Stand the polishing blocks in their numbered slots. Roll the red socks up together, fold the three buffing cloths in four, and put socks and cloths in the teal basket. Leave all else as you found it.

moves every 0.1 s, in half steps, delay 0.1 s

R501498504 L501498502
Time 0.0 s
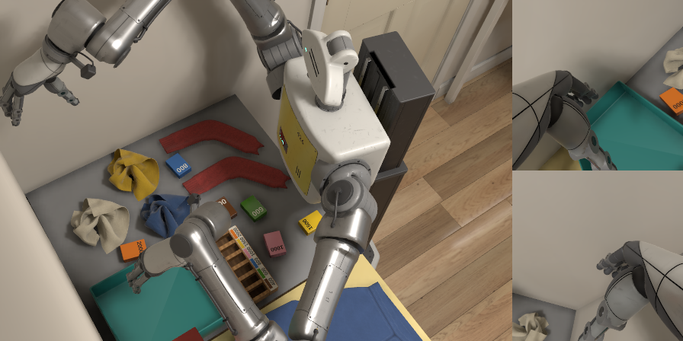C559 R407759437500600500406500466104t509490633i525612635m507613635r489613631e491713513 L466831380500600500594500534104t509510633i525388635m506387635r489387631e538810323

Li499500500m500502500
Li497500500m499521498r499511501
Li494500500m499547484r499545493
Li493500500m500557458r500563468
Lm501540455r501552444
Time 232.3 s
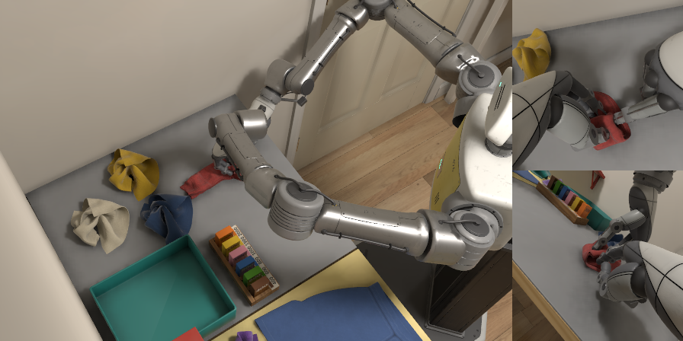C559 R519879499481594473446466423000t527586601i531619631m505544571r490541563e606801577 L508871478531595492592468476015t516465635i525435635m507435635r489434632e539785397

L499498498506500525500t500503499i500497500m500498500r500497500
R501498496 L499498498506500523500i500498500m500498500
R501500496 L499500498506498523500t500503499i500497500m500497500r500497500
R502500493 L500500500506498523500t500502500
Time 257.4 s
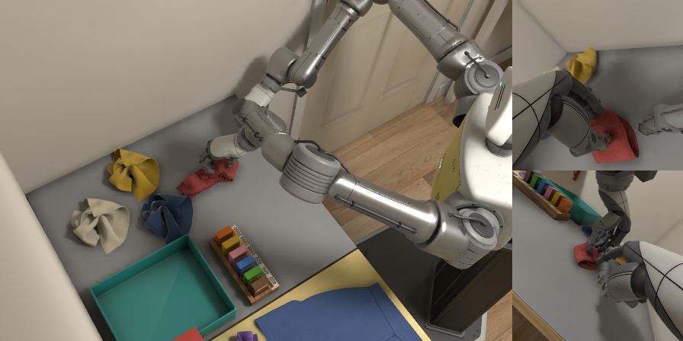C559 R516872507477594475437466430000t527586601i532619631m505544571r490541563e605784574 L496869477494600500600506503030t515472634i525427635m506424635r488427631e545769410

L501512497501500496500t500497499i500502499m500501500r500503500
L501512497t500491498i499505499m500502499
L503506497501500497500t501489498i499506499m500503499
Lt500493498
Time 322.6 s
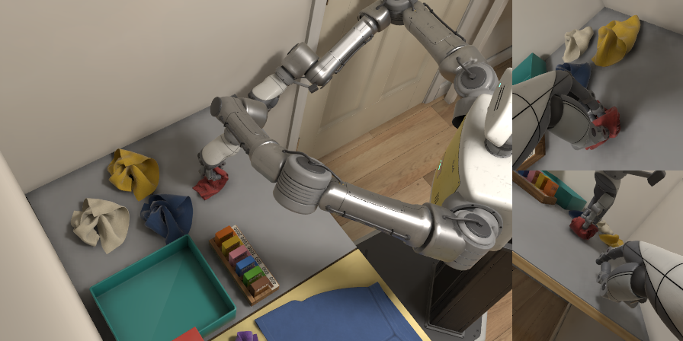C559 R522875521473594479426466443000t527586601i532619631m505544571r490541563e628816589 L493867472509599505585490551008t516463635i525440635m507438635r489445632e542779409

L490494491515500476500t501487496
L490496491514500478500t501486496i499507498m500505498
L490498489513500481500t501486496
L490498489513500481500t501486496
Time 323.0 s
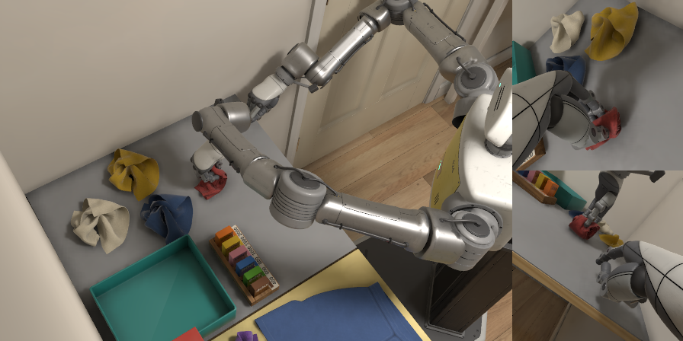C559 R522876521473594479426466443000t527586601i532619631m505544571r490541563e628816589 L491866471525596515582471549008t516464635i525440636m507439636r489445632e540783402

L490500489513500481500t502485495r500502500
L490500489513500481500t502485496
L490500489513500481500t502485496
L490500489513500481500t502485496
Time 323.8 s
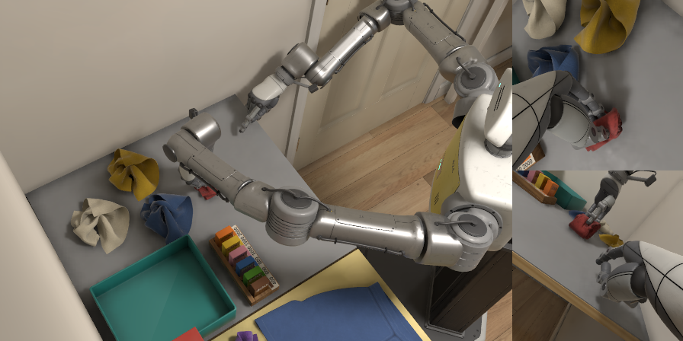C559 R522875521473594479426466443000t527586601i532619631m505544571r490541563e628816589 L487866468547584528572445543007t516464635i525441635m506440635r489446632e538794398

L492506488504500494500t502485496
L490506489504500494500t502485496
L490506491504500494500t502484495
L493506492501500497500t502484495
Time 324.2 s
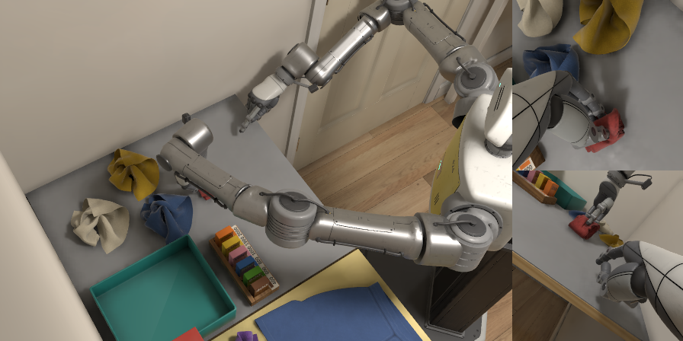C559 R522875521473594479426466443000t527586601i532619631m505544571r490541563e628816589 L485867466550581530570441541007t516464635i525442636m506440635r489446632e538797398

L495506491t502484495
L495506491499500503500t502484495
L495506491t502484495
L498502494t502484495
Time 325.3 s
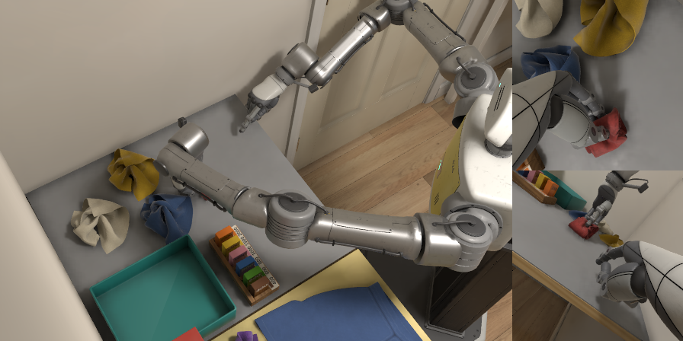C559 R522875521473594479426466443000t527586601i532619631m505544571r490541563e628816589 L483870464551581530570441541007t516464635i525441636m506440635r489446632e538799399

L503496497497498505500t501496499i500498500m500499500r500492500
L506496498t500500499i500494500m500495500r500488500
L506496498499500503500t501497499i500497500m500498500r500494499
L504496499499500503500t500500499i500495499m500496499r500494499
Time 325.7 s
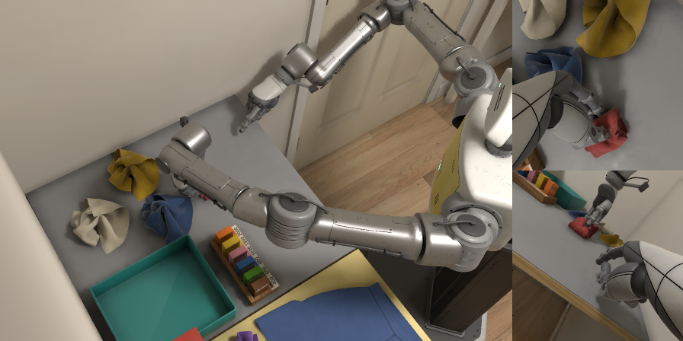C559 R522875521473594479426466443000t527586601i532619631m505544571r490541563e628816589 L483869464548582529571443542010t516464635i525439636m506438636r489441632e538798398

Lt500499499i500498499m501499499r500498500
L504496499499500503500t500503499i500494499m501495499r500495500
L504496499497500503500t500502500i500498501m500498500r500498500
L501494497494500508500t499506500i500496501m500496500r500495500
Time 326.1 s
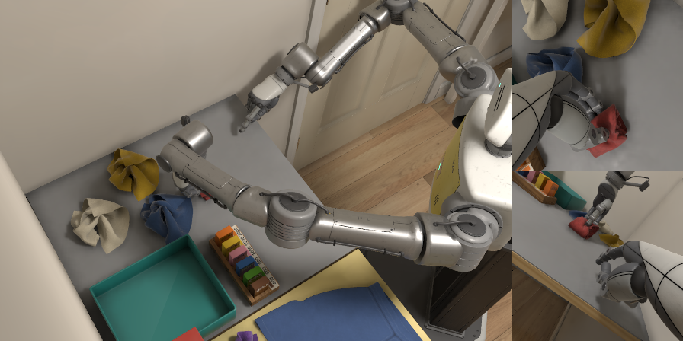C559 R522876521473594479426466443000t527586601i532619631m505544571r490541563e628816589 L483869464547584528572445543016t516465634i525433635m507433635r489433631e538797398

L501494496492500513500
L498494494492500515500t499504500i500497500m500496500r500496500
L498496494492500515500m500498500
L496496495492500513500t499503500i500497499m500497500r500497500
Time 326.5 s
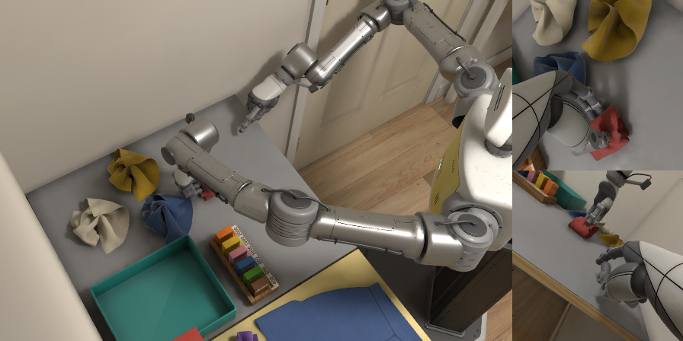C559 R522875521473594479426466443000t527586601i532619631m505544571r490541563e628816589 L483869464540588524576453545026t515470634i525429636m507429635r489428631e538793397

L499494496492500513500t500502500i500498500
L501496497489500518500
L501498497487500523500
L501498497485500524500
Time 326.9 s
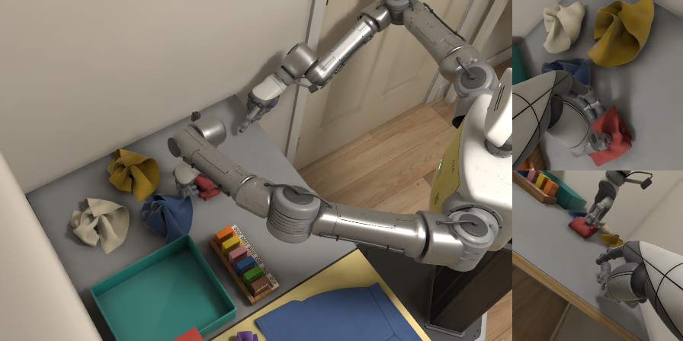C559 R522876521473594479426466443000t527586601i532619631m505544571r490541563e628816589 L482868463531593519580464548031t515473634i525426636m507426635r489425631e539790398

L501498497485500524500
L502498499484500527500
L502498499484500527500
L502500499485500524500
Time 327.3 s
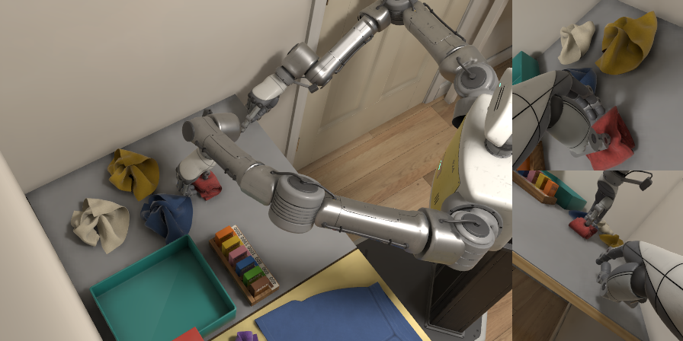C559 R522876521473594479426466443000t527586601i532619631m505544571r490541563e628816589 L481869463513599508585484551031t515473634i525426636m507426635r489425631e540784401

L503500497485500524500t500501500
L506500498484500527500
L506496500482500527500t500501500i500499499m500499500r500499500
L507496502482500527500
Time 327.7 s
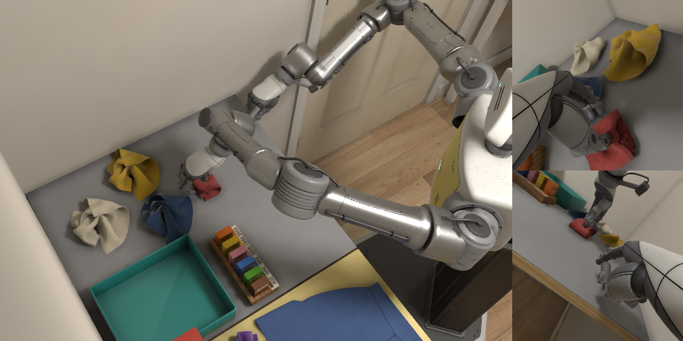C559 R522876521473594479426466443000t527586601i532619631m505544571r490541563e628816589 L480869462495600498586505551032t515473634i525426636m507426635r489425631e542780408

L504496501484500527500t500502500i500498500m500498500r500498500
L504498501484500529500r500499500
L504496499488500521500t500502500r500499500
L504490499497500505500
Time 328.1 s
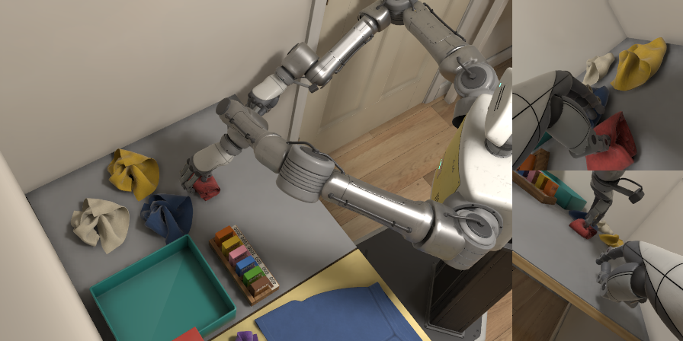C559 R522875521473594479426466443000t527586601i532619631m505544571r490541563e628816589 L480868462476596486582528549035t514475634i525424635m507424635r489423631e544778416

L501490496502500493500t500501501
L501492496
L501498497501500497500
hold
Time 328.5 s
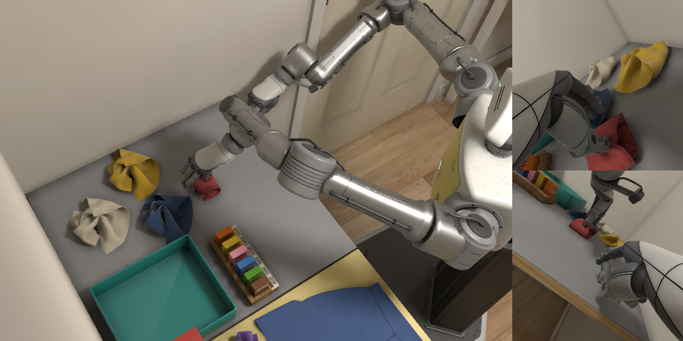C559 R522875520473594479426466443000t527586601i532619631m505544571r490541563e628816589 L480867462475596485582529549036t514476635i525424635m507424635r489423631e545777416

hold
hold
Lt500499499
L501496497501500497500t500500499i500499500m500499500
L501490497504500492500
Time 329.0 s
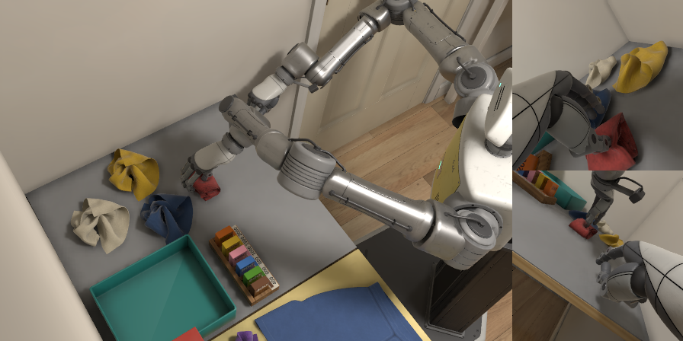C559 R522875521473594479426466443000t527586601i532619631m505544571r490541563e628816589 L480867463476596485582528549036t514475634i525424635m507424635r489423631e545777416

L501486496507500489500r500499500
L501484496509500489500
L501486497509500489500t500501500i500499500m500499500r500499500
L501484497508500487500
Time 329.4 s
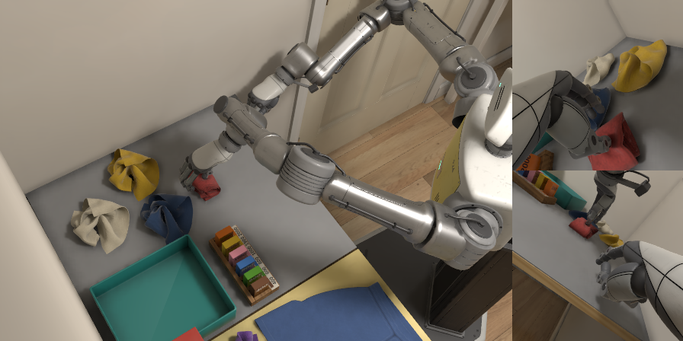C559 R522875521473594479426466443000t527586601i532619631m505544571r490541563e628816589 L480864462483598490584520550037t514476634i525423635m507423635r489422631e544776413

L502486499507500489500t500503500i500497500m500497500r500497500
L504490499504500494500
L506496500503500497500t500503500i500497500m499497500r500497500
L507496502501500497500t500503500i500497500m499497500r500497500
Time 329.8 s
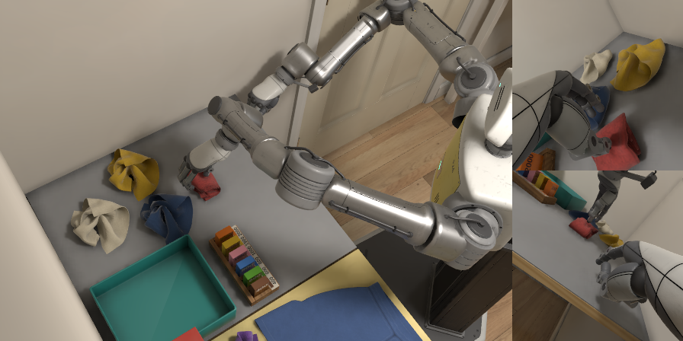C559 R522875521473594479426466443000t527586601i532619631m505544571r490541563e628816589 L481863463489599493585513551043t514479634i525420635m507420635r489419631e543775410

L507496502501500497500
L507496502t499504500i500497500m500497500r500496500
L508496499501500497500t500503500r500498500
L509496501t499504500i500496500m500496500r500496500
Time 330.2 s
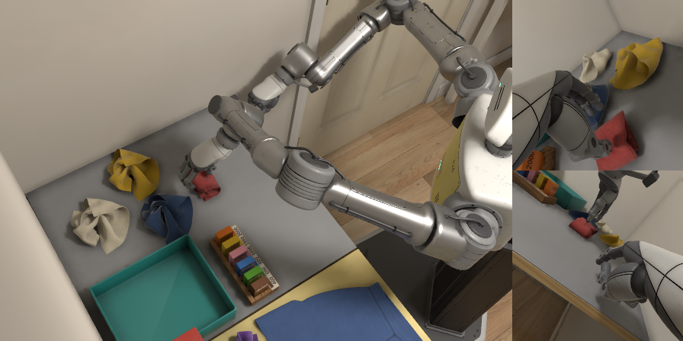C559 R522876521473594479426466443000t527586601i532619631m505544571r490541563e628816589 L482862464490599494585511551049t513481634i525417635m506417635r489416631e543775409

L507496502t500502500i500498500m500498500r500498500
L507498502502500499500t499504500i500495500m500496500r500495500
L509496501t500502500i500498500m500498500r500498500
L508496499501500497500t499505500i500495500m500495500r500496500
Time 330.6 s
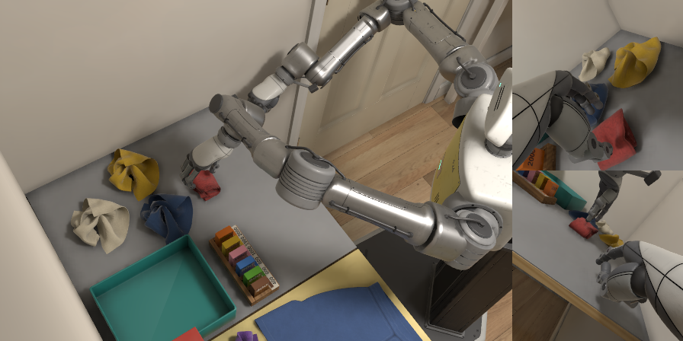C559 R522876521473594479426466443000t527586601i532619631m505544571r490541563e628816589 L483862464492600495585510551058t513486634i525412635m506412635r489411631e544775409

L506496500t500502500i500499500m500498500r500499500
L506498500t499504500i500496500m500495500r500496500
L507496502502500499500t500502500i500498500m500498500r500498500
L509496501t499505500i500495500m500495500r500495500
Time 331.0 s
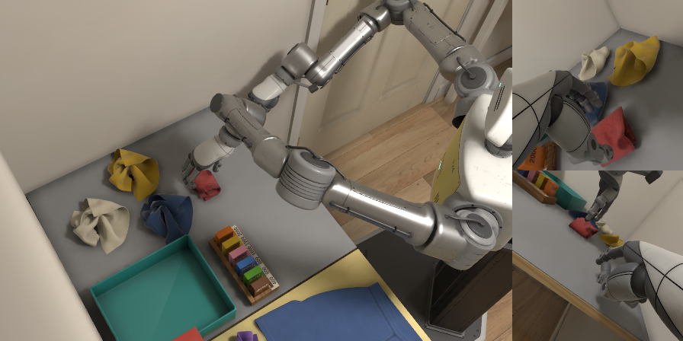C559 R522876521473594479426466443000t527586601i532619631m505544571r490541563e628816589 L485861465493600495586509551066t512490634i525408636m506408635r489408631e544774409

L509496501t500502500i499498500m500499500r500498500
L507496502t499504500i499496500m500496500r500495500
L507496502t500502500i500498500m500498500r500498500
L507496502501500497500t499505500i500495500m500495500r500495500
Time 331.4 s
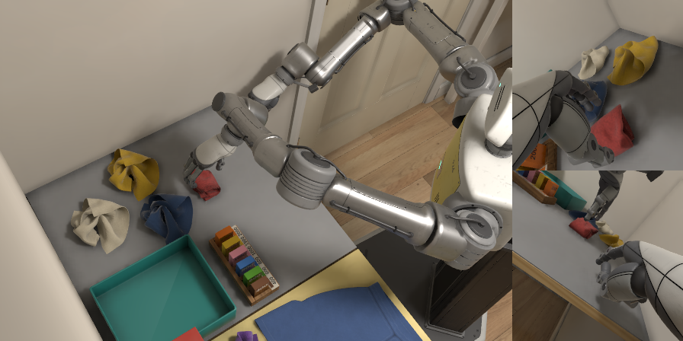C559 R522875521473594479426466443000t527586601i532619631m505544571r490541563e628816589 L486861466493600496586508551073t511494634i525404636m506404635r489403632e544774409

L506496500t499505500i500495500m500495500r500495500
Lr500496500
hold
hold
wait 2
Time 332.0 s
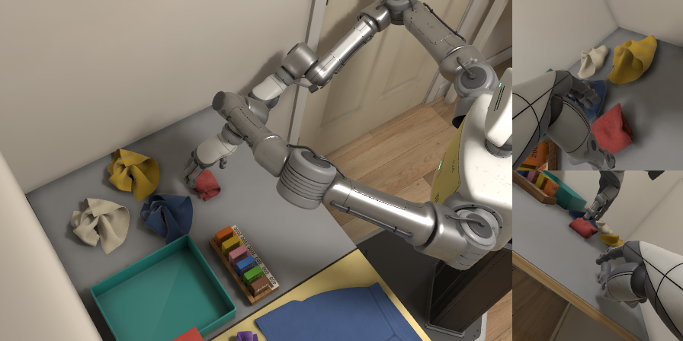C559 R522875521473594479426466443000t527586601i532619631m505544571r490541563e628816589 L487861466494600496586507551084t510499634i525399636m506399635r489398632e544774409

L504504499499500504500t500499500m500501500r500501500
L504508501496500508500t500495500i500502500m500502500e504502520
L504510501494500508500t500499500i500499500m500501500
L504510499494500508500t500495500i500503500m500502500r500501500
L506510498496500508500t500501500i500501500m500501500r500501500
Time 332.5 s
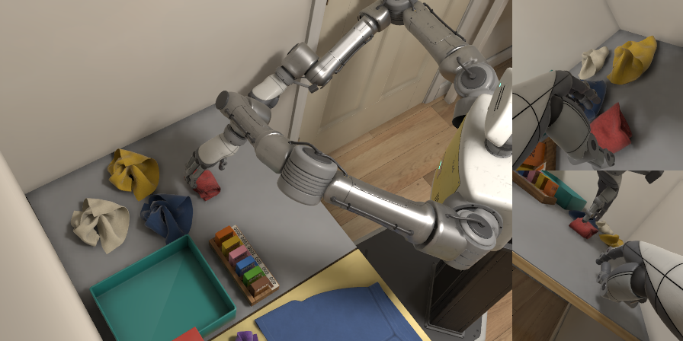C559 R522875521473594479426466443000t527586601i532619631m505544571r490541563e628816589 L487862467490599494585511551080t511496634i525400636m506400635r489399632e544773412

L506510498496500508500
L506510498496500508500t500502500i500501500r500501500
L506510498494500508500t500499500m500501500r500501500
L504510499494500508500t500496500r500501500
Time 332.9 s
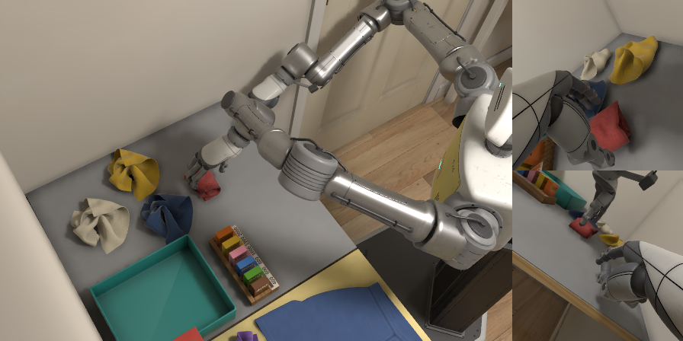C559 R522875521473594479426466443000t527586601i532619631m505544571r490541563e628816589 L487865466485598491585517550079t511497634i525401636m506401635r489400632e545774414

L504510499495500510500t500499500m500501500
L505510496495500510500t500497500i500502500m500501500r500501500
L506510498496500508500t500499500i500501500m500502500
L504510499496500506500m500501500r500503500
